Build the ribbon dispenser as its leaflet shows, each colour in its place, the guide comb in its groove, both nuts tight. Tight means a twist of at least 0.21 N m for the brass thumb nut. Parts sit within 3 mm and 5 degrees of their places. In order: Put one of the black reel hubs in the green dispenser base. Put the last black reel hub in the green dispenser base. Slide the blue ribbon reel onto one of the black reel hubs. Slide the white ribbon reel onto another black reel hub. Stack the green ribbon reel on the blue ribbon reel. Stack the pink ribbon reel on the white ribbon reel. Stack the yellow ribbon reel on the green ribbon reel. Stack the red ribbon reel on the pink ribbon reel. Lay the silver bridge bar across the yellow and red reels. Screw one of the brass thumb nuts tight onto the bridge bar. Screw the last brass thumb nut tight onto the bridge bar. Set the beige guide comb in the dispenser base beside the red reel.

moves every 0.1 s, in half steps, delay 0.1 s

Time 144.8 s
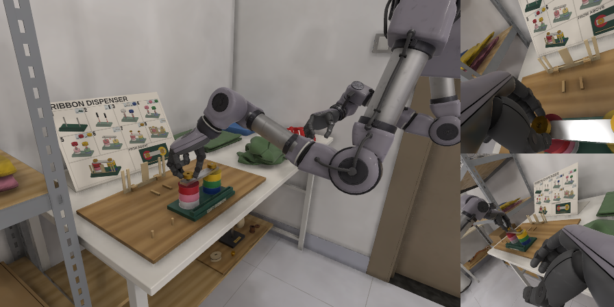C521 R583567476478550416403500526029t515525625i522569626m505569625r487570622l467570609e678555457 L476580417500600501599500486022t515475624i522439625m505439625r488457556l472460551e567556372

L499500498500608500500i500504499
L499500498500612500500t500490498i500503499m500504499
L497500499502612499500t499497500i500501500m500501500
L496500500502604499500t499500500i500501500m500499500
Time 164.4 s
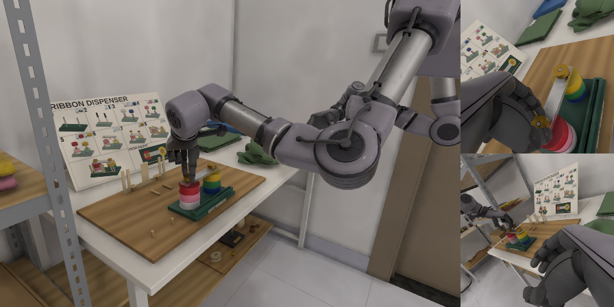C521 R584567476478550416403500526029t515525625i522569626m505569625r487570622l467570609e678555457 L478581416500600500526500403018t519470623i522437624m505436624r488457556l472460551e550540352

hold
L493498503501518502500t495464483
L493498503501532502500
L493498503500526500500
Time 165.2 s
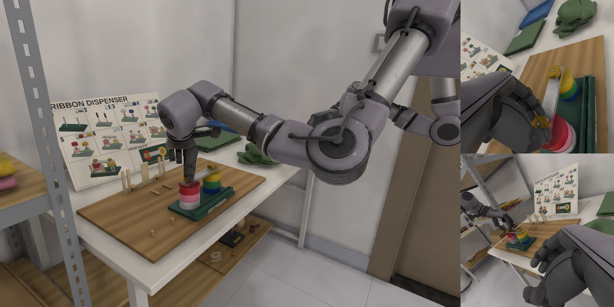C521 R584567476478550416403500526029t515525625i522569626m505569625r487570622l467570609e678555457 L478581416500600500509500400018t519470623i522437624m505437624r488457556l472460551e547540354

L498498501502512499500
hold
L496498501500504500500t494465482
hold
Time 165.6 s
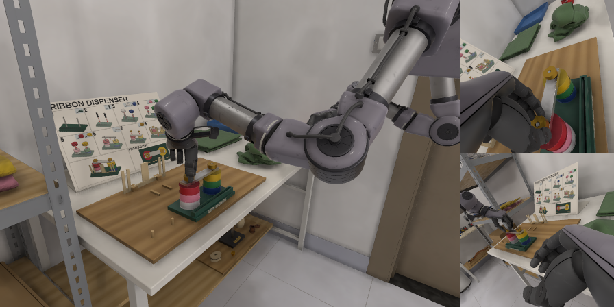C521 R584567476478550416403500526029t515525625i522569626m505569625r487570622l467570609e678555457 L478581416500600500503500400018t518469623i522437624m505436624r488457556l472460551e547539354

hold
Lt495473489i499512496m500513495
Lt498491498i500504499m500505499
Lt500501500i500499500m500501500
Lm500499500
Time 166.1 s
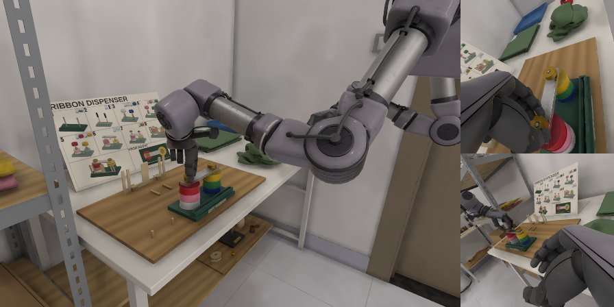C521 R584567476478550416403500526029t515525625i522569626m505569625r487570622l467570609e678555457 L478581416500600500503500400020t518471624i522437625m505435625r488457556l472460551e547539354

Lt499500500i500499500
L496500501500500500500t499500500i500499500m500499500
L498500501t498501500i500497500m500497500
Lt497506500i501493500m500493500r500501503l500501502
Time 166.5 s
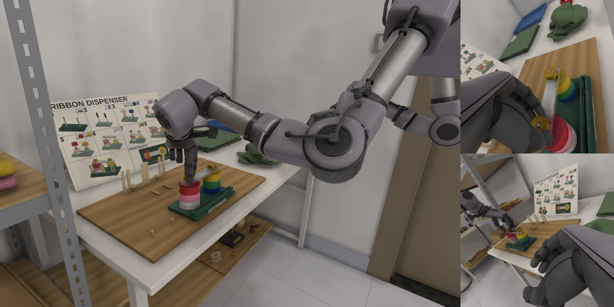C521 R583567476478550416403500526029t515525625i522569626m505569625r487570622l467570609e678555457 L478581416500600500502500400024t519474624i522435625m505433625r488457556l472460551e547539354

Lt496509500i501491500m500492500r500501505l501502505
Lt497509500m500495500r500501505l501502506
Lt499504500r500501505l500502506
Lt500500501r500501504
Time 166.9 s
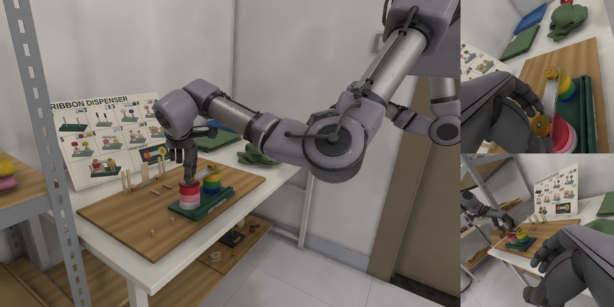C521 R583567476478550416403500526029t515525625i522569626m505569625r487570622l467570609e678555457 L478581416500600500502500400041t515482624i523426625m505426625r488458562l473462557e547539354

L500496500t500498500r500502504
L500478500l500500501
L494460502500498500500t500498500i500500501m500501500l500500501
L473464513502486495500t500495500i500503500m500505500r500500501
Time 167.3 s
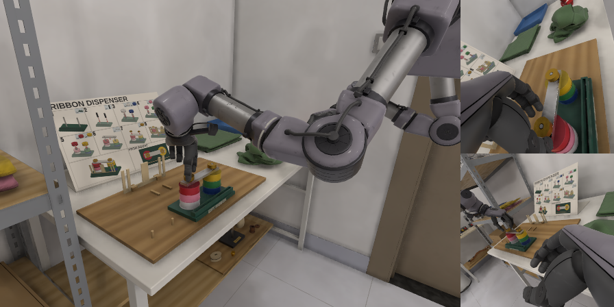C521 R583567476478550416403500526029t515525625i522569626m505569625r487570622l467570609e678555457 L477577416500600500503500400039t515480624i523426625m505426625r489460566l473463559e545538353

L451480523505474492500t500492500i499507500m500508500
L439494532505468490500t500491500i499510500m500504500
L438502533505466490500t500496500i500504500m500505500
L437504531505466492500t500497500i500504500m500504500
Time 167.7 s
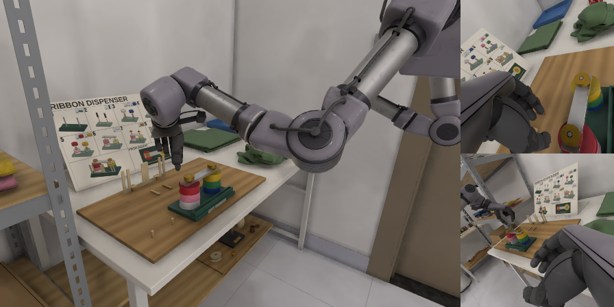C521 R583567476478550416403500526029t515525625i522569626m505569625r487570622l467570609e678555457 L466574422507600505524503403023t515472624i522434625m505433625r489460566l473463559e539538365

L435504531505464492500t500497500m500502500
L435504531505464492500t501487496i499507498m500505498r500500498l500500498
L437504531505466492500t500499500i500501500m500501500r500499500l500500501
L439506530505466492500t500495498i500502499m500504499r500500499l500500499
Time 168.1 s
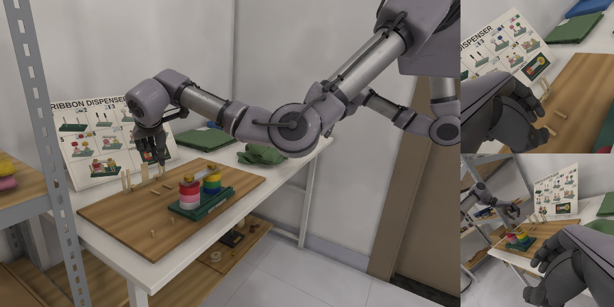C521 R583567476478550416403500526029t515525625i522569626m505569625r487570622l467570609e678555457 L451575430513598512551504414013t515465623i522438624m505438624r489460565l473463559e533536378

L437506531505464492500t499506502i500497501m500499501r500500501l500500501
L437504531505464492500t500499500i500500501m500501500
L437504531505466492500t501493498i500503499m500503499r500500498l500499498
L437506531505466492500t500503501i500500501m500499501r500500501l500500501
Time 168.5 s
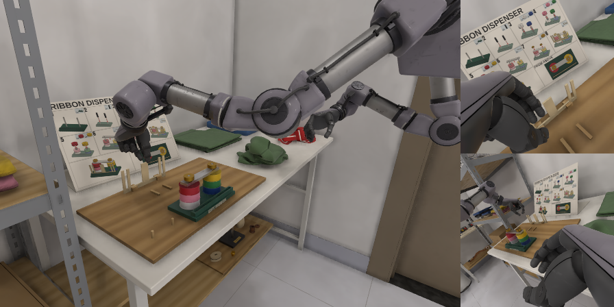C521 R583567476478550416403500526029t515525625i522569626m505569625r487570622l467570609e678555457 L439576436517597520569503427011t515465623i522438625m505439624r489460565l473462559e526529391

L441504529503468492500i500499500r500500501l500500501
L453504522502474495500m500497501
L467502515503482497500i500499500
L483502506
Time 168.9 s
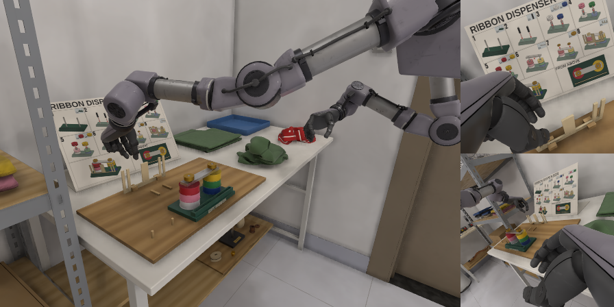C521 R583567476478550416403500526029t515525625i522569626m505569625r487570622l467570609e678555457 L429577441518595526582501442018t515470625i522437625m505437625r489460566l473462560e518517402

hold
L498502501498500501500
hold
hold
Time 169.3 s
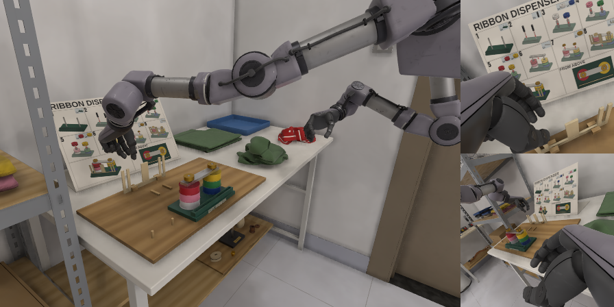C521 R583567476478550416403500526029t515525625i522569626m505569625r487570622l467570609e678555457 L429577441518595526582500442018t515470625i522436625m505437625r489460566l473462560e517514403

L512510519
L525522537
L534536549
L531542546t500497500i500502500m500501500
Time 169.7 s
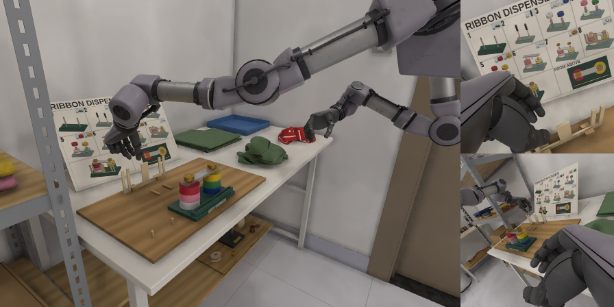C521 R584567476478550416403500526029t515525625i522569626m505569625r487570622l467570609e678555457 L433581448518595526582500442018t515470625i522436625m505437625r489460566l473462560e521520405

L518540530t500494500i500505500m500505500
L510536515t500494500
L501518504t500495500i500505500m500505500
L500508500t500495500i500505500m500505500
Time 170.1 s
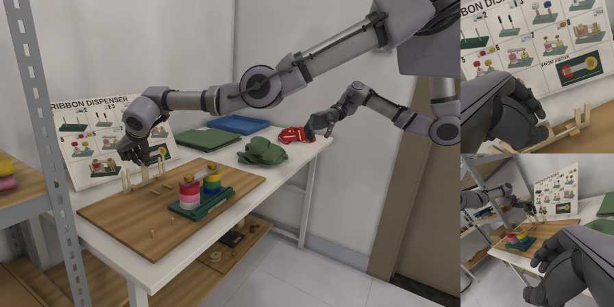C521 R583567476478550416403500526029t515525625i522569626m505569625r487570622l467570609e678555457 L435588452517595526582501442006t515463625i521442625m505442625r489460566l473462560e522521408

L500502500t500495500i500505500m500505500
Lt500495500i499506500m500505500
Lt500498499i500501499m500501499
L500500500499500498500t501493497i500502498m500502498r500500499l500500499
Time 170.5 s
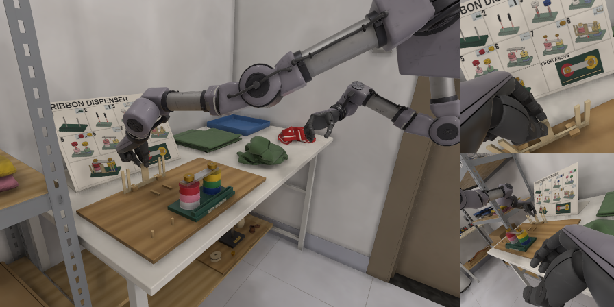C521 R583567476478550416403500526029t515525625i522569626m505569625r487570622l467570609e678555457 L435588452517595526582501442001t515462625i521446626m505446626r489460566l473462560e522520408

Lt502488495i500504497m500504497r500500497l500500497
Lt502488495i500505498
Lt501489496r500500497
Lt501490497m500505498r500500497l500500498
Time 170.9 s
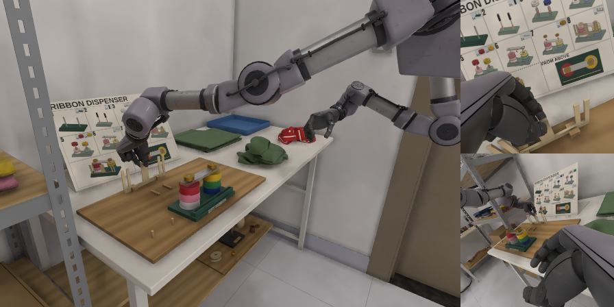C521 R583567476478550416403500526029t515525625i522569626m505569625r487570622l467570609e678555457 L435588452518595525582500442000t515460624i521445625m505445625r489460563l473462557e521519409

L500496500i500506498r500500497l500500498
L500476500r500500497l500500498
L500454500r500500497l500500498
L502428499
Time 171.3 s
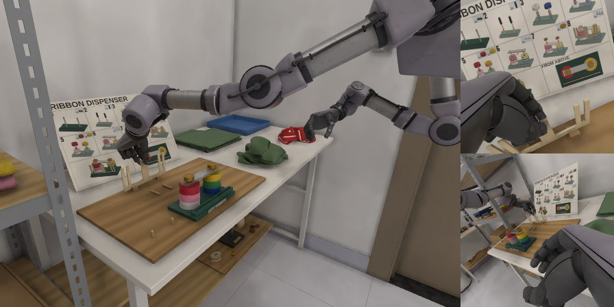C521 R583567476478550416403500526029t515525625i522569626m505569625r487570622l467570609e678555457 L436583452518595525582500442000t515460624i521445625m505445625r489460559l473462555e523523407

L506408498r500499497l500499498
L510400494
L519398488500500500500
L531402482r500499499l500499498
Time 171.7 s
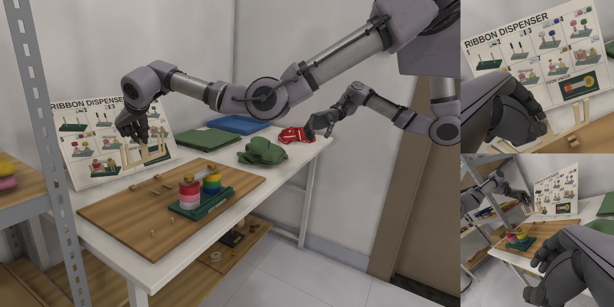C521 R583567476478550416403500526029t515525625i522569626m505569625r487570622l467570609e678555457 L439560450517595525582501443000t515460624i521445625m505445625r488459557l473461553e526528401

L543410477
L557422470
L569438461
L581460454501500497500
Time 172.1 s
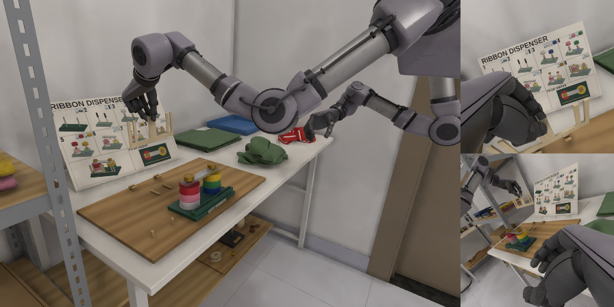C521 R583567476478550416403500526029t515525625i522569626m505569625r487570622l467570609e678555457 L449546444517595525582501443000t515460624i521445625m505445625r488458556l472461551e530534390

L590476450
L592494450
L592506450
L590520450
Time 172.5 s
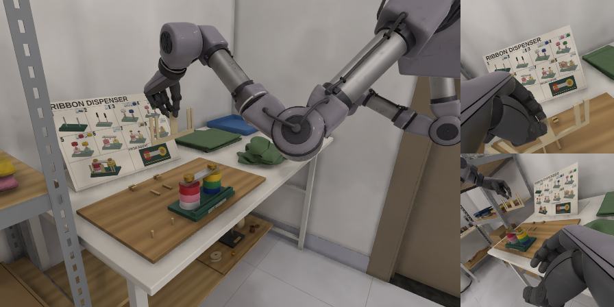C521 R583567476478550416403500526029t515525625i522569626m505569625r487570622l467570609e678555457 L471544432516595525583501444000t515460624i521445625m505445625r488458556l472461551e539539367

L588532451
L582548456
L571562462
L557580470
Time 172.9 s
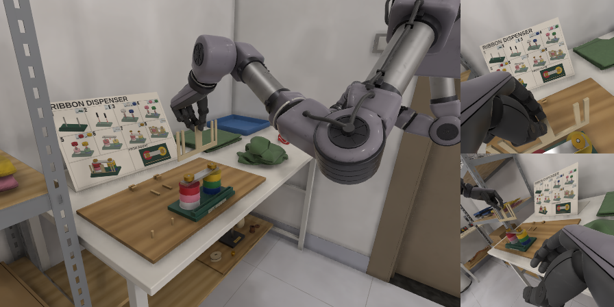C521 R583567476478550416403500526029t515525625i522569626m505569625r487570622l467570609e678555457 L486553424517595525582500443000t515460624i521445625m505445625r488458556l472461551e551533340

L543590477
L528596485
L515592490
L507576495
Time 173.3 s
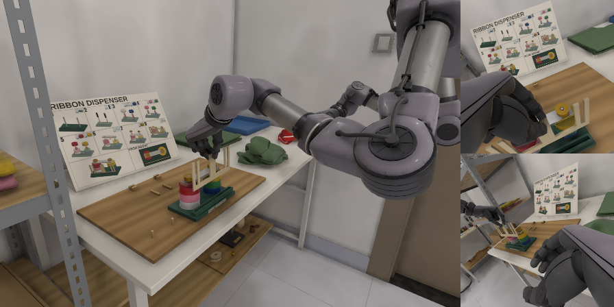C521 R583567476478550416403500526029t515525625i522569626m505569625r487570622l467570609e678555457 L493573421518595526582500443000t515460624i521445625m505445625r488458556l472461551e563538338

L502552499
L500526500
hold
hold
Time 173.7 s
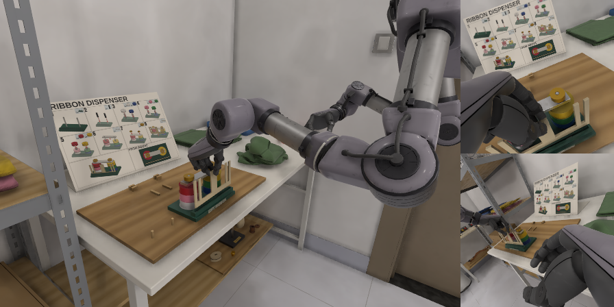C521 R583567476478550416403500526029t515525625i522569626m505569625r487570622l467570609e678555457 L493580421518595526582500443000t515460624i521445625m505445625r488458556l472461551e567542341

L500500500
hold
L500500500499500503500
L501500497498502507500
L503502497497502510500
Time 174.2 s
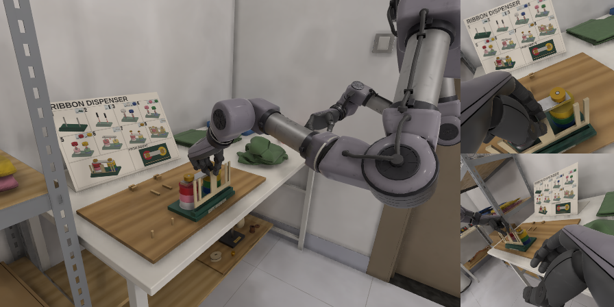C521 R583567476478550416403500526029t515525625i522569626m505569625r487570622l467570609e678555457 L493580420515596525582502443000t515460624i521445625m505445625r488458556l472461551e568543341

L505502496497502508500
L504504499498500505500
L500510500499500503500
L501514502
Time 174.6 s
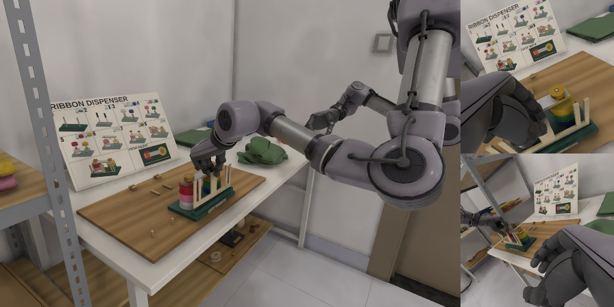C521 R583567476478550416403500526029t515525625i522569626m505569625r487570622l467570609e678555457 L494581420512597523582504442000t515460624i521445625m505445625r488458556l472461551e570544342

L505508507
L504504505502500499500
L497508499507500497500
L495508493507500495500
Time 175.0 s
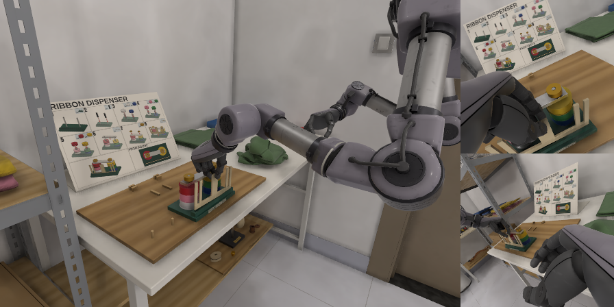C521 R583567476478550416403500526029t515525625i522569626m505569625r487570622l467570609e678555457 L494583421513596525581505442000t515460624i521445625m505445625r488458556l472461551e571545342

hold
L500502500
hold
hold
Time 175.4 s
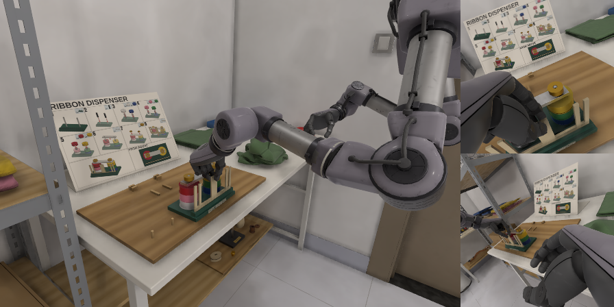C521 R583567476478550416403500526029t515525625i522569626m505569625r487570622l467570609e678555457 L494584420514595526582504442000t515460624i521445625m505445625r488458556l472461551e571544342

L499504498
L499510498t501492497i500504499m500504498r500499500l500499500
L499508498t500497499i500501499m500501499
Lt500501500i500499500m500499500r500501500l500501500
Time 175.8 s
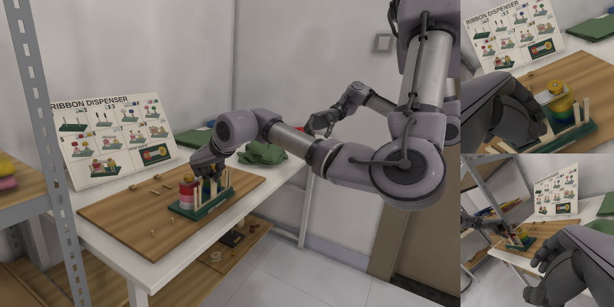C521 R583567476478550416403500526029t515525625i522569626m505569625r487570622l467570609e678555457 L494585420514595526582504442000t515460624i521445625m505445625r488457556l472460551e571544342

Lr500501500l500501500
Lt500501500i500499500m500499500
Lt500501500i500499500m500499500
Lt500502500i500498500m500498500
hold
Lt500502500i500499500r500501504l500501503
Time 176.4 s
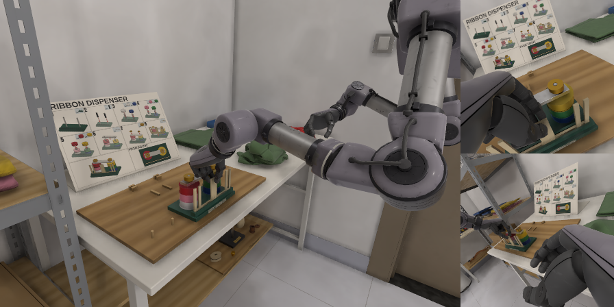C521 R583567476478550416403500526029t515525625i522569626m505569625r487570622l467570609e678555457 L494585420514595526582504442006t515463624i521442625m505442625r488458556l472461551e571544342

Lr500501505l500501504
Lr500501507l500501505
Lr500501506l500501505
Ll500500504
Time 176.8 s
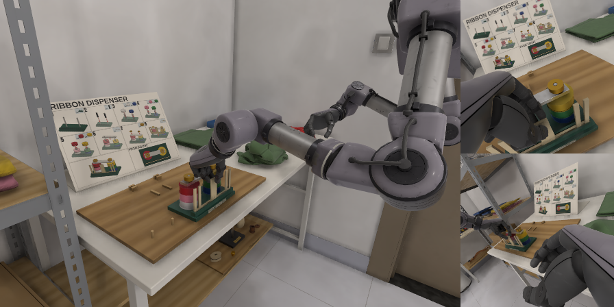C521 R583567476478550416403500526029t515525625i522569626m505569625r487570622l467570609e678555457 L494585420514595526582504442007t515464624i521442625m505442625r489460563l473462556e571544342

Ll500500503
L502492499r500500501
L502482499
L500478500r500500501
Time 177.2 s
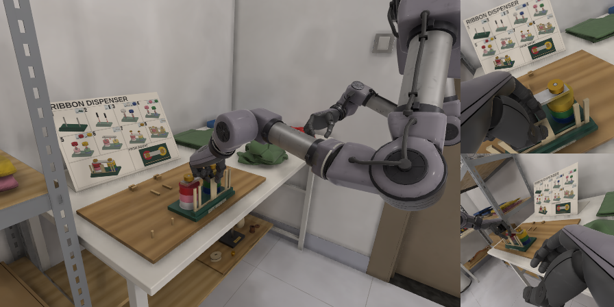C521 R583567476478550416403500526029t515525625i522569626m505569625r487570622l467570609e678555457 L494584420514595527582504442007t515464624i521442625m505442625r489460565l473462559e570543341

L500474500
L504460499502496499500
L507444495500492500500t500502500i500498500m500498500
L515440488499482498500t500506500i500495500m500495500
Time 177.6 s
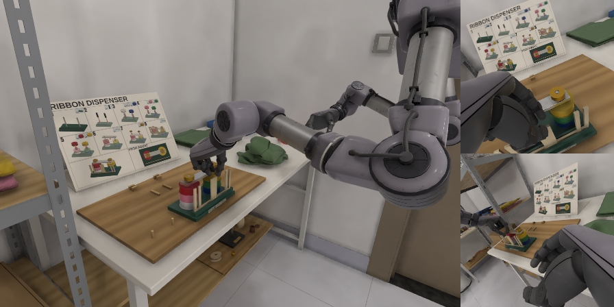C521 R583567476478550416403500526029t515525625i522569626m505569625r487570622l467570609e678555457 L495576420513595527583504444007t515464624i521442625m505442625r489460566l473462559e567538335

L525442482499470496500t500509500i501492500m500491500
L531448480500466494500t500511500i501490500m500490500
L530454482500466496500t500511500i501489500m500489500
L522466485499474496500t500511500i501489500m500489500
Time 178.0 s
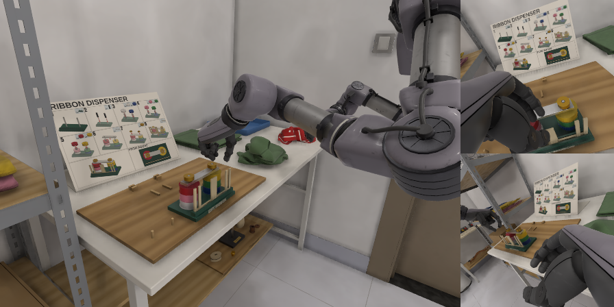C521 R584567476478550416403500526029t515525625i522569626m505569625r487570622l467570609e678555457 L500564416510595529593502463027t514474624i522432625m505432625r489460566l473462559e566526325

L516476492499482498500t501511500i501489500m500489500
L507486495t500511500i501489500m500489500
L502496499t500508500
L500500500501500497500
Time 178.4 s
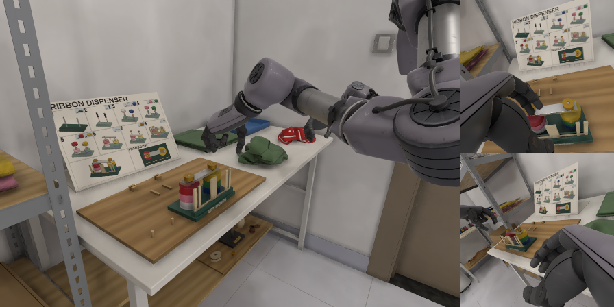C521 R583567476478550416403500526029t515525625i522569626m505569625r487570622l467570609e678555457 L502560414507595529596501473055t515488624i524418625m505418625r489460566l473462559e564521322

hold
L500500500500500500500
L500500500
hold
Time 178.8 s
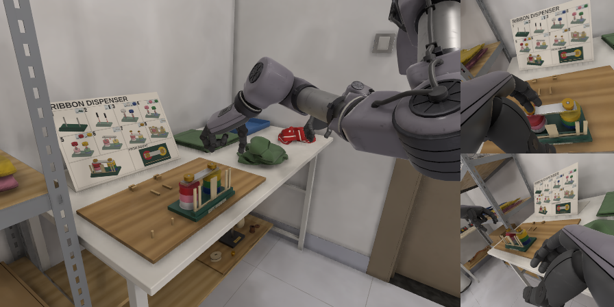C521 R583567476478550416403500526029t515525625i522569626m505569625r487570622l467570609e678555457 L502560414508595530596500474060t515490624i524416625m505416625r489460566l473462559e564521321

hold
hold
hold
hold
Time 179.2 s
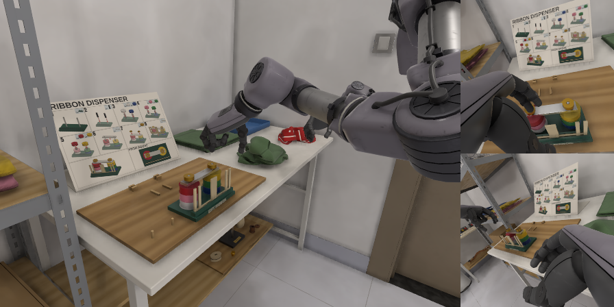C521 R583567476478550416403500526029t515525625i522569626m505569625r487570622l467570609e678555457 L502560414508595530596500473060t515491624i524416625m505416625r489460566l473462559e564520321

hold
hold
hold
hold
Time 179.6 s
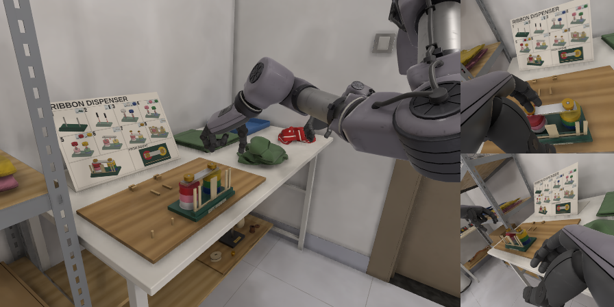C521 R583567476478550416403500526029t515525625i522569626m505569625r487570622l467570609e678555457 L502560414508595530596500473060t515491624i524416625m505416625r489460566l473462559e564520321

hold
hold
hold
hold
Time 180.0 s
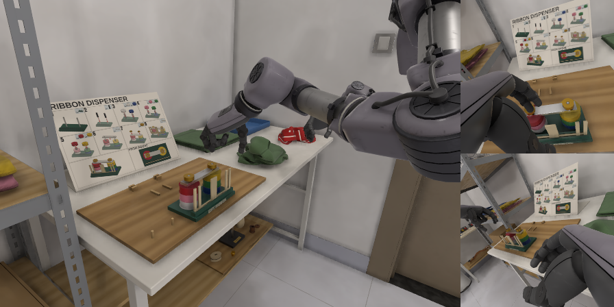C521 R583567476478550416403500526029t515525625i522569626m505569625r487570622l467570609e678555457 L502560414508595530596500473060t515491624i524416625m505416625r489460566l473462559e564520321

done
